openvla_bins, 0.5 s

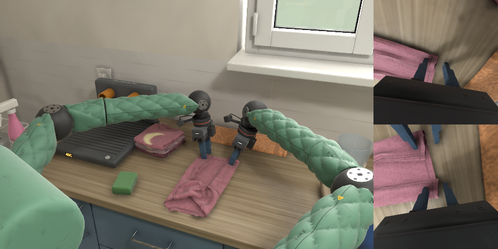R 176 129 1295, -29 81 51, 41 -38 83, 36. L 76 111 1336, 15 93 35, 41 -38 83, 37. Camera 744, -2 -88 -47

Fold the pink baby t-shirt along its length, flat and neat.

127 129 126 125 128 128 67 127 129 126 126 127 129 67
